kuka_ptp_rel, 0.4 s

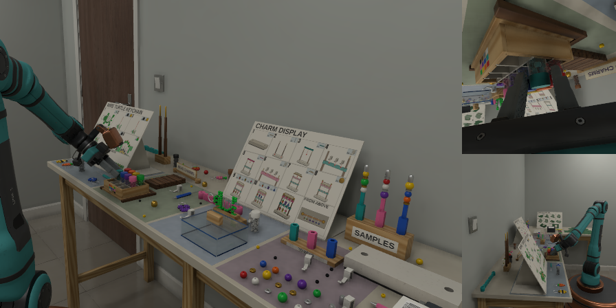R joints -51 -12 131 -51 76 116, 448 210 863, 53 -54 -65, 71 70 0, 31. Base. Camera -104 -912 1233, 69 68 -23, 71 -70 5

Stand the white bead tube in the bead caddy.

PTP_REL {A1 3.71, A2 -3.60, A3 -2.86, A4 2.18, A5 -0.25, A6 -9.03}
GRIP(31.3)
